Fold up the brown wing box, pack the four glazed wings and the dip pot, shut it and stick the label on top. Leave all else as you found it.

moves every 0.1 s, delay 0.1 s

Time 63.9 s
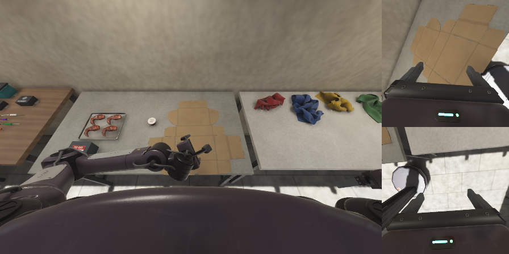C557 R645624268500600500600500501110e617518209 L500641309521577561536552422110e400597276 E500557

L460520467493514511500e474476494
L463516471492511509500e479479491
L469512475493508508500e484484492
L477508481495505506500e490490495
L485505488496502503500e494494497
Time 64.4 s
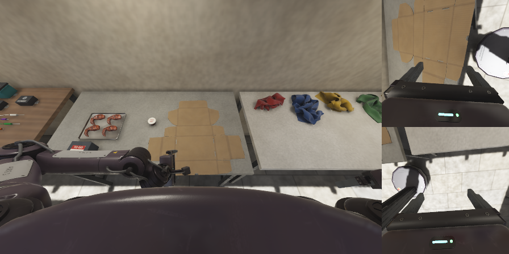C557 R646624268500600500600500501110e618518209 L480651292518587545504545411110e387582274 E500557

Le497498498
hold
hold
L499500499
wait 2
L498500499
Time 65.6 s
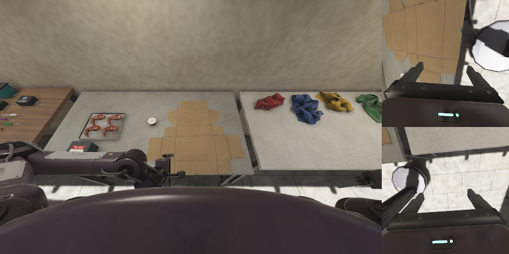C557 R646624268500600500600500501110e617518209 L476652289517589542501542409110e385580273 E500557

R464512519 L498533501
R458514523 L498538500501500500460e517492528
R456515524500499500500 L498533500e518498524
R456515524 L498523500e510504509
R455515523 L499511499e503505500
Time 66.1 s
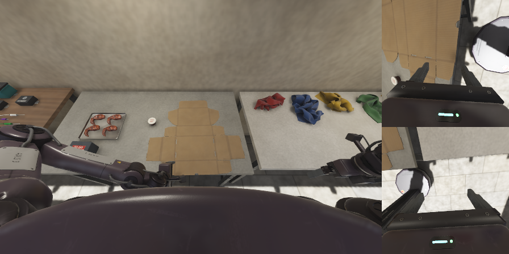C557 R627631279500600500600500501110e622524215 L476669289516589542500543409074e390575283 E500557

R455514522 L499503498e501502500
R455514523
R455515525
R456516525
R456515524
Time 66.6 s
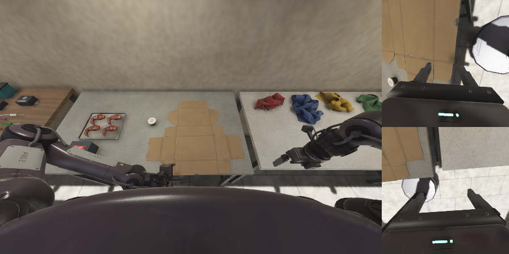C557 R602640292500600500600500502110e629539232 L476672289517589542500543409070e391576284 E500557

R455515523501499500500
R455515523
R455515523
R455514524e482532547
R455515524e478521550
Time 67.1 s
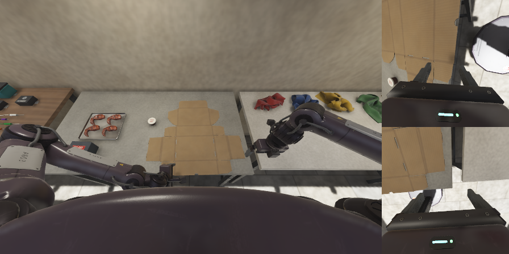C557 R578649306500600500600500502110e627563254 L476672289517589542501542409070e391576284 E500557

R456514525500499500500e475513550
R455515523e472507549
R455515523e469502547
R456515523e466498545
R457514524e462496543
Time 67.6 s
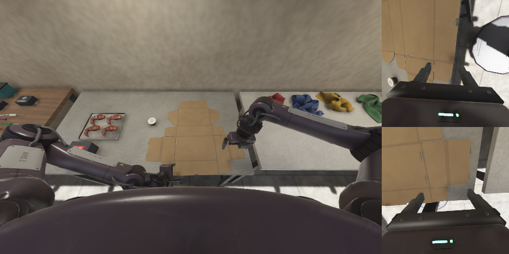C557 R554658319500600500600500503110e612569280 L476672289517589542501542409070e392576283 E500557

R457514524e459501537
R456514524
R456515523501499500500
R458514522
R466511517
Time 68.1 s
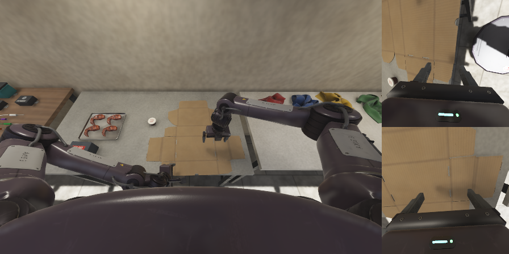C557 R529666333500600500600500504110e589572299 L476672289517589542501542409070e392576283 E500557

R476508512
R488504506
hold
hold
hold
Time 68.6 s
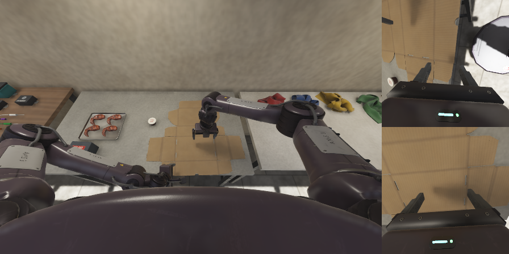C557 R518670339500600500600500504110e577575303 L476672289517589542501542409070e392576283 E500557

hold
hold
hold
R501499498 L501500498
hold
hold
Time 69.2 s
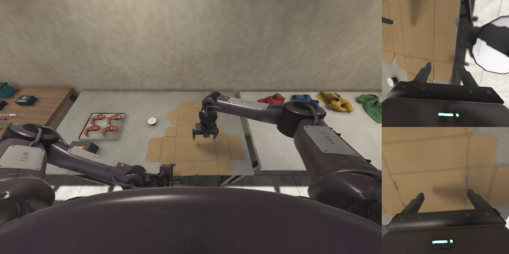C557 R518670339500600500600500504110e577575303 L476672288517589542501542409070e392576283 E500557

hold
R501509498 L500500499
R501520497
R502530496
R502533496e490512498
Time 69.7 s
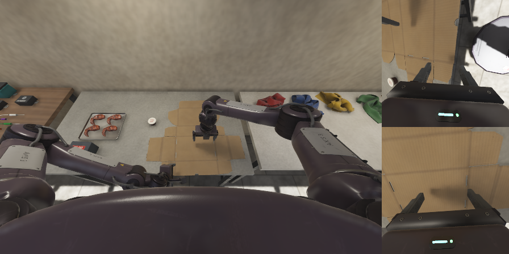C557 R519676338500600500600500504110e577577303 L476672289517589542501542409070e392576283 E500557

R502528496
R501519499
R501513499
R500509499
hold
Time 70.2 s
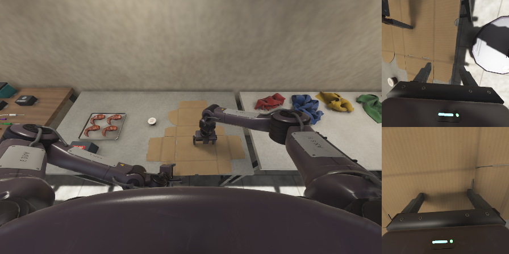C557 R519687338500600500600500504109e573582302 L476672289517589542501543410070e392577284 E500557

R500508498
R497508493500501500500
R494508488
R489509480499502500500
R485509474499502500500
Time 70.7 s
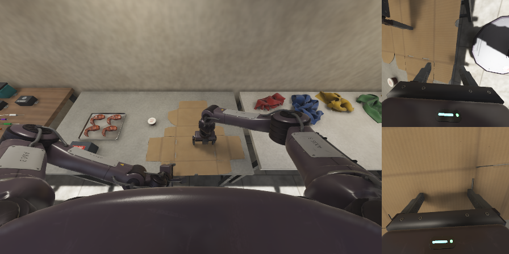C557 R518687336500600501600500503110e573582301 L476672289517589542501542409070e392577283 E500557

R487509476499502500500
R491509481
R496509488
hold
R500509496
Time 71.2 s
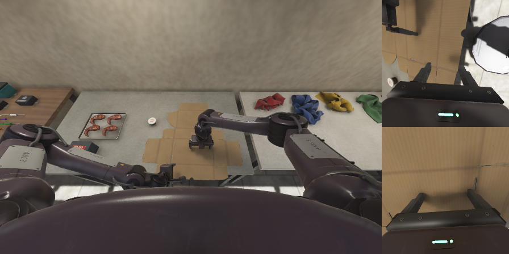C557 R513687330500600501600500500110e573584301 L476672289517589542501542409070e392577284 E500557

R500508499
R500508500
hold
hold
L500510501500501500500e501506497
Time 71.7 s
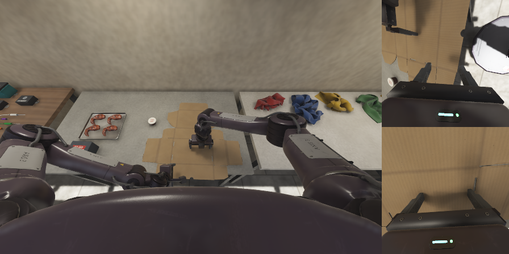C557 R513687331500600500600500500110e572584302 L476672290517589542501543410070e392577285 E500557

L501521501e503513495
L501530502500502500500e505519493
L501534503500502500500e505521491
L501527507500502500500e503517490
L501513511e500508493
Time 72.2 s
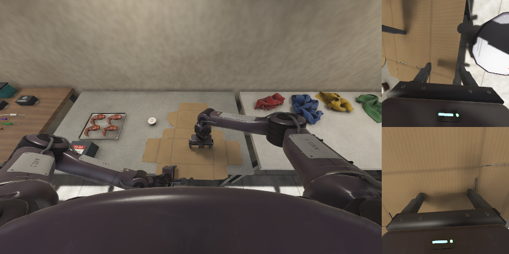C557 R513687331500600500600500500110e572584302 L477686291518589541498542409070e394584281 E500557

L501493511
L500476509
L501469512
L501470518501500499488
L502473524500500499500
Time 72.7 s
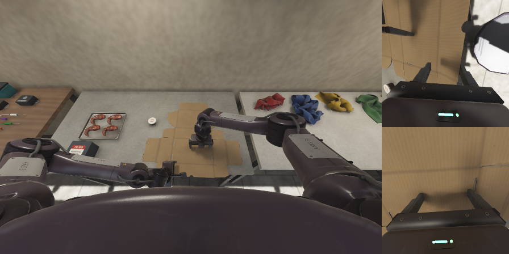C557 R513687332500600500600500500110e572584302 L477679296518590541497542409071e391583278 E500557

L502477528498499499476e497492502
L501486531493499500500
L500495532488499501489
L499502528484499501500
L500506526483499501500
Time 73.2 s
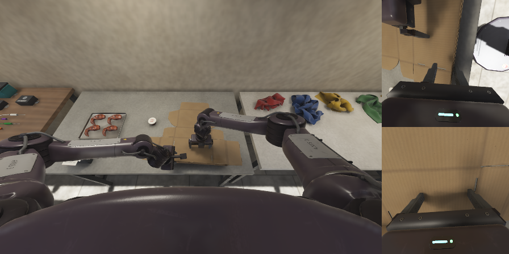C557 R513688332500600501600500500110e572584302 L477671310519594527497529404041e391581280 E500557

L500511525483500501500
L500515524485500501500
L500515519491499501500
L500513513
L500508507
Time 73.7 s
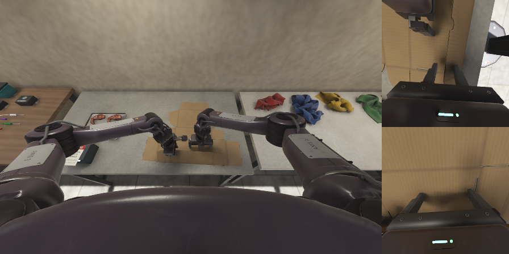C557 R513687331500600501600500500110e571584301 L477678321518598503497503400040e401582289 E500557

hold
L500500497504500500500
L500495491508500500500
L499489484511500500500
L499485479512500500496e481493488
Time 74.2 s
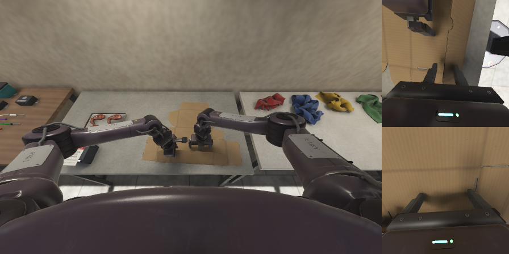C557 R513687331500600501600500500110e572584301 L477676319518598509497510401040e400582287 E500557

L499493477
L499505478501500500488
L498515479496500500500
L498519481494501500494
L499517485494501500500
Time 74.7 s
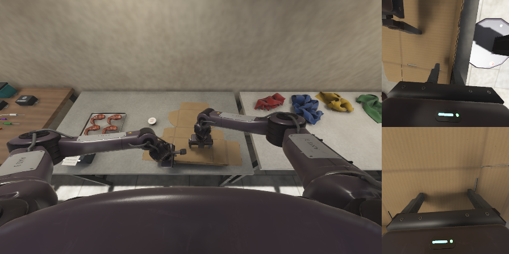C557 R513687331500600501600500500110e572584301 L476678307518597514497515401024e394582282 E500557

L499512489496500501500
L500506493498500501500
L501502497499500500500
hold
L500499500500500500475
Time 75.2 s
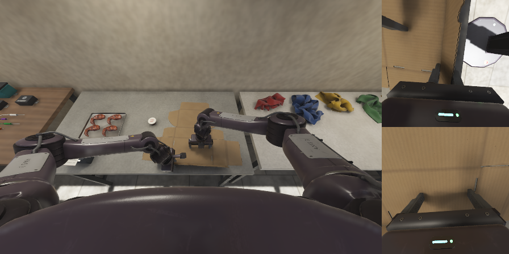C557 R513687331500600501600500500110e572584301 L476682303518598508497509400024e395585282 E500557

hold
hold
hold
hold
hold
hold
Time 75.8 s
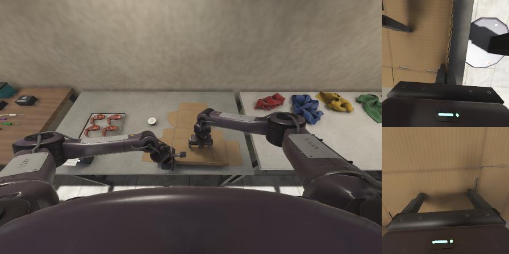C557 R513687331500600500600500501110e572584301 L476682304518598510497511401003e395584281 E500557

hold
R503495497500500500460 L499503495496500500500
R506483496500500500460 L499503497494500500500
R518477494500500503460e530486497 L499504500494500500500
R533480488500501506500e548485488 L498505501495500500500
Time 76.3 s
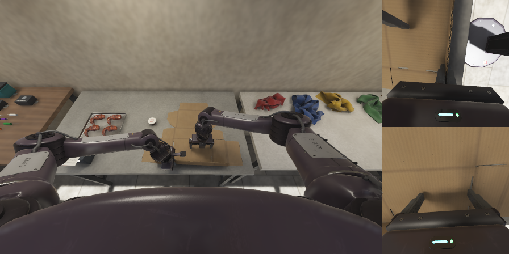C557 R514683329499600500600501501109e574583300 L476681304518598506497506400002e396584282 E500557

R543488484500502507460e555489478 L498506501496500500500
R546495484500501508460e554489472 L498506502497500500500
R546498484500501508460 L498506501498500500500
R546498484500501507460 L498506501
R544498481500501507460 L498506501500500500500
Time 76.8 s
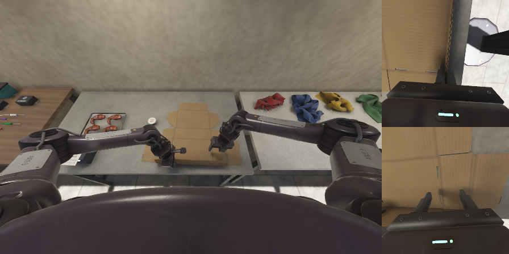C557 R538678322486599501599514498066e602576289 L475682305517598500496500400002e397584284 E500557

R541499476500501507460
R536501468500501506460
R530503463500500504470
R516503461500500503500
R500501464
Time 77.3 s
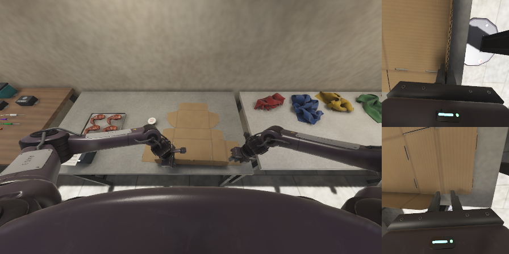C557 R558679306475597501597525497018e621569267 L475682305517599499496500400002e397584285 E500557

R485500474
R474500485e495505509
R468500495
R470500504
R483500516
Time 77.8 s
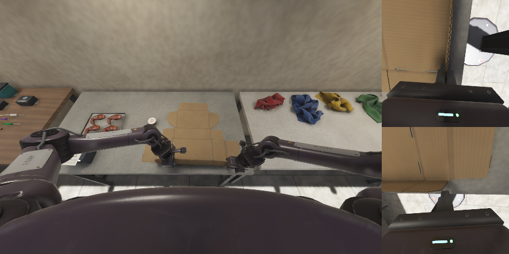C557 R548679297474597501597526497000e621569265 L475682305517599499496500400002e397584285 E500557

R496499527
R497499532
R492500532
R484499529 L498506500
R478499525
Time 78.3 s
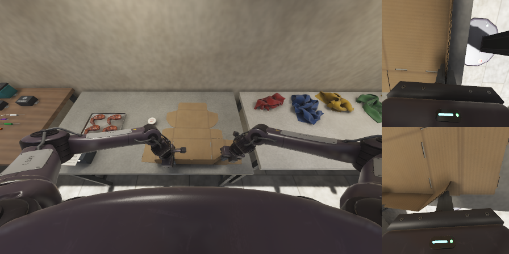C557 R543679311474597501597526497000e615573274 L475682305517599499498500400002e397584285 E500557

R472499519e479508523
R468499511e479506522
R466499502
R466500495
R469500486
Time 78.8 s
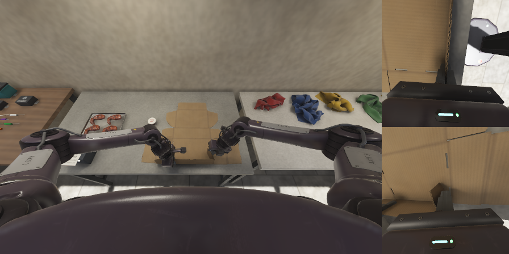C557 R527679317474597501597526497000e605578285 L475682305517599500498500400002e397584285 E500557

R473500480
R481499481
R489500484
R495500491
hold
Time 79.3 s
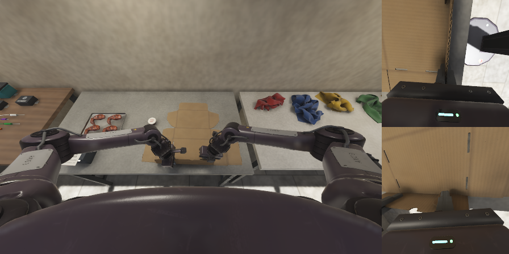C557 R517679309474597501597526497000e600582287 L475682305517599500496500400002e398584285 E500557

hold
R499487503
R500473509500500500510e503486506
R503462518500500501508e505479508
R506461524500500501535
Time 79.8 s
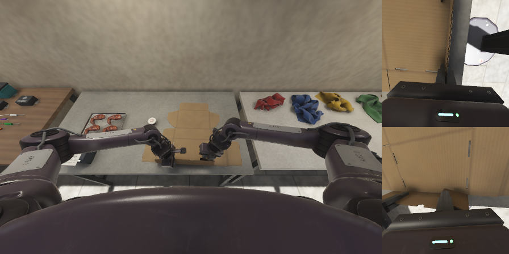C557 R517671312474597501596526497000e601580288 L475682305517599499496500400002e398584285 E500557

R514473533500500503500
R521488541500500505540
R525495546500500506540 L498502500503500499500
R526498546500500506540 L498497499506500499500
R526499545500500506540 L499490498508500499500
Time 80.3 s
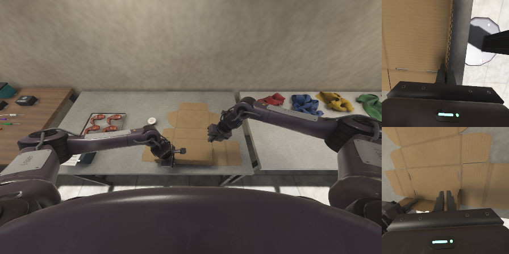C557 R526661333466594501594534497006e605572288 L475681305517599502496503400002e397584284 E500557

R526500542501500506540e494495508 L500483496509500499500
R528512533501500505540 L500481496510500499500
R529526522501500503540 L500482496510500499500
R524535510500500501540 L500483496509500499500
R516536502500500500540 L500483497509500499500
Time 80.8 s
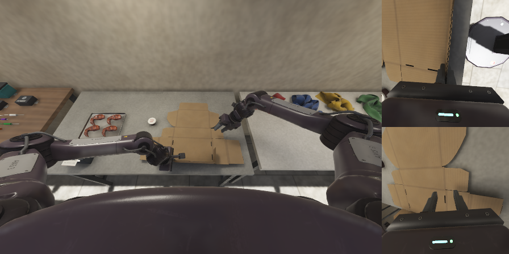C557 R542669351458591501591542497047e603572290 L475673303518596520496521402002e391581279 E500557

R507528499501500500540 L500486498508500499500
R500516498501501500540 L500490498506500500500
R498507498500501500527 L499494498
L500498499501500499500
hold
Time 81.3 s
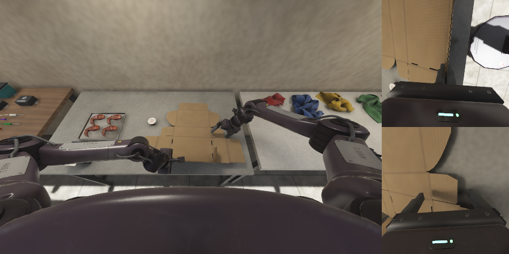C557 R544680351457590502590543497110e599577290 L475667303518594530497531405002e387580276 E500557

hold
hold
hold
R499499499
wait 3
R494499499
R488499499
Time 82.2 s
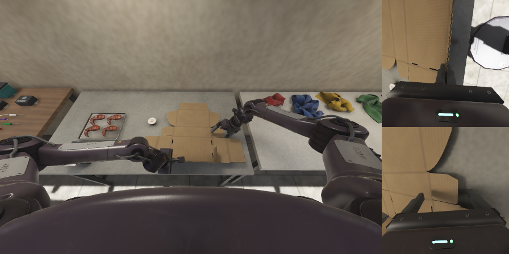C557 R544680351458591501590542497110e599578290 L475668303518594530497531405002e387580276 E500557

R484498499
R483496499500500500491 L499500499
R485491499 L500506500496500500500
R488485499501500499464 L500512501492500500500e509501511
R485480499e499491506 L502517502489501499500
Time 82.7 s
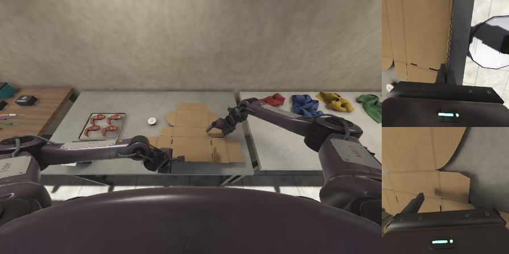C557 R536677351458591502591542497110e597578292 L474670303517595526497527404002e388580276 E500557

R480480500500500499460 L502521503487501499500
R478488500499500493460 L502523502486501500500
R477497499499500487460 L501522501486501500500
R477503500499500484473 L500515500490501500500
R477507500499500483500 L499508499495501500500
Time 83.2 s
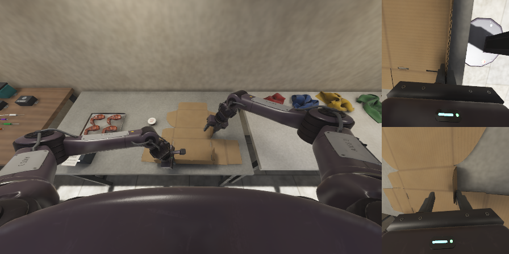C557 R525671351471596501596529497046e591575297 L475681305518598502497503400002e395583282 E500557

R477510500500500482500 L499504498
R479514500500500484500 L499504498
R482519500500500489500
R485522500500500494500
R491520499
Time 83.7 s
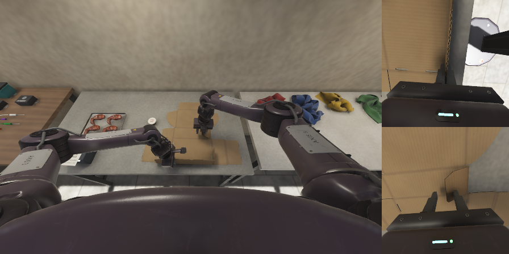C557 R514680352498600500600503497040e566577305 L475682305517599500497501400002e398584284 E500557

R496514499
R499508499
R501501499
R505491499500500502500
R509484499500500503497
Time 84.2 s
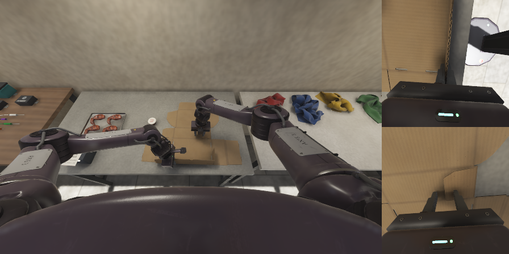C557 R512684352498600500600502497040e558580305 L475682305517599500497501400002e398584284 E500557

R515480501499500503500
R520479503498500503493e520487502
R523487507496500501500e506489503
R524497510494500498494e488494503
R524503512494500497500
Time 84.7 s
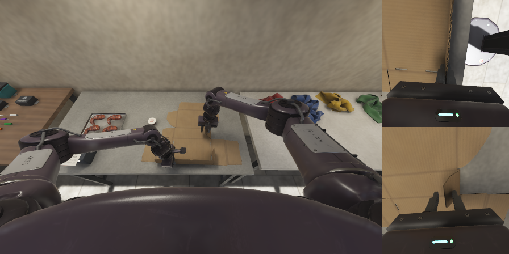C557 R522676355495600496600505496028e568575306 L475682305517599500496501400002e397584284 E500557

R524504512494499497500
R519504509494499497500
R514501506496500498500
R507499502
R503498499500500499497
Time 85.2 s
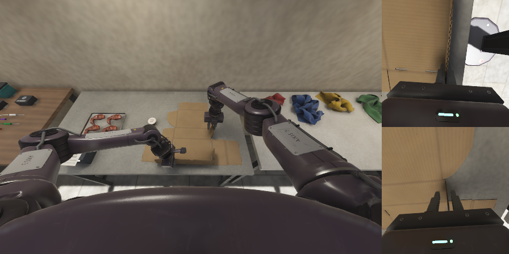C557 R532678361499599486600501497027e551576306 L475682305517599500496501400002e398584284 E500557

hold
R501499497501500500473
R501499497
hold
hold
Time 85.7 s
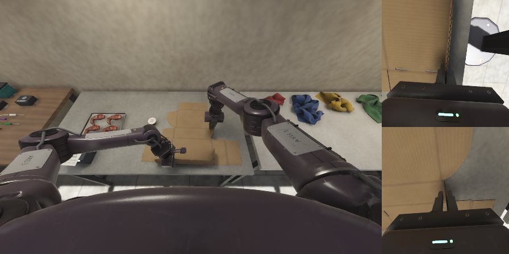C557 R532678361499599487600500497004e550576306 L475682305517599500496501400002e397584284 E500557

hold
hold
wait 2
R502498496
hold
hold
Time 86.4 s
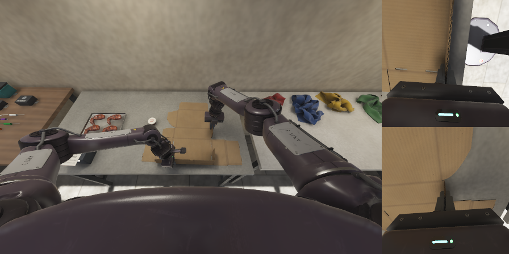C557 R533678361499599487600500497002e552576306 L475682305517599500496501400002e398584284 E500557

hold
R501496492501500499506
R500492487502500499500
R499488481503499501500
R497488475503498502500e540493497
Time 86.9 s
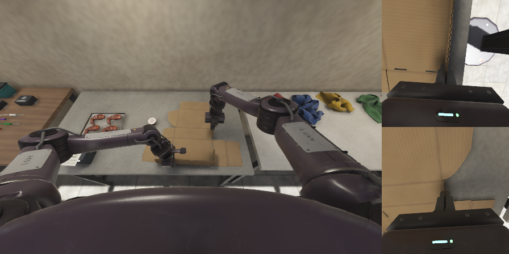C557 R533676358501600491600498496003e561574306 L475681304517599499495500400002e397584284 E500557

R495490472502498502500
R494493471502498501506
R493497470502498501500
R493500470503498502500
R494504471504498502500
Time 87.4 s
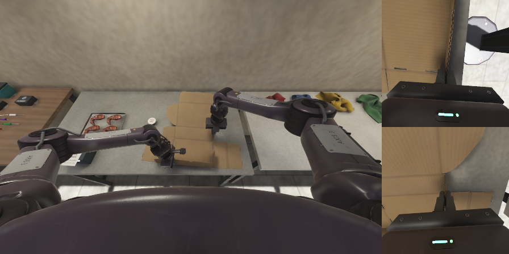C557 R533672347502600501600498496004e581572303 L475681304517599498493500400003e397584284 E500557

R494507471505498502500
R494512471506498502500
R495515473507498501500
R495519476508498501500
R496521479508498501500
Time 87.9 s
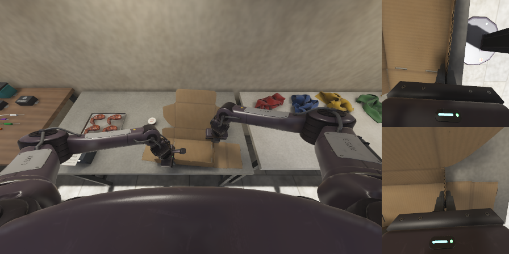C557 R532675336502599517600498496004e592574297 L475682305517598499494500400003e397584285 E500557

R496523484509498501500
R497523490510499501500e505509492
R497522495510499501500e503508494
R498521497509498501500e501508495
R499516499505498500500
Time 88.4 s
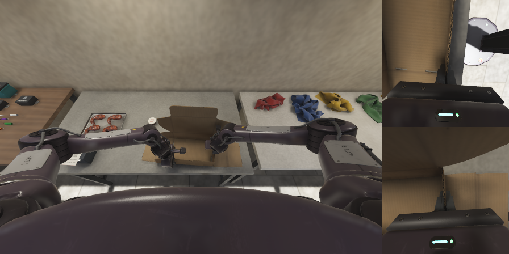C557 R532684331502593537600500496003e596579293 L475682305518598499495500400003e397584285 E500557

R499514498501498500500
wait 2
R499507498499499500500
hold
R499507498498499500500
R499507499492499500500
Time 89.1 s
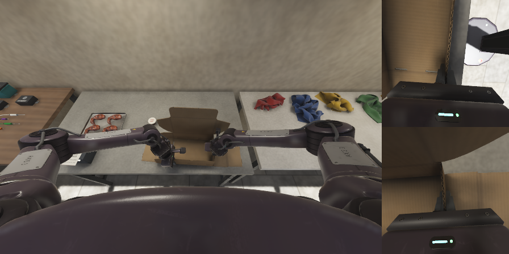C557 R532686331502592540600500496003e596580292 L475682305518598499495500400002e397584285 E500557

R499508499486499501500
R499508499483499501500
R499507499483499501500
R500507499489499500500
R500506500496499500500
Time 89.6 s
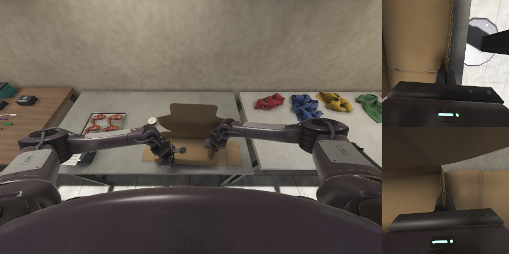C557 R532687331501598520600500496003e592581294 L475682306518598499495500400003e397584285 E500557

R500506499505499500500
R500505499513499499500e507500495
R500505499518499499500
R500505498518499499500
R500505497512499499500
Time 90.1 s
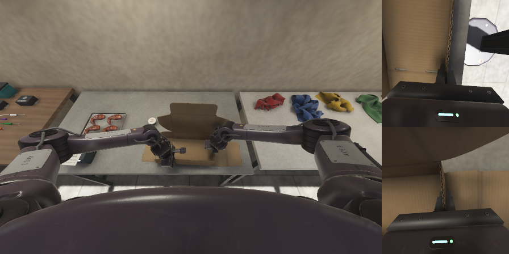C557 R532687331501595531600500496003e595581293 L475682305518598499495500400002e397584285 E500557

hold
hold
R500506497501499500506 L500500500500500500500
hold
hold
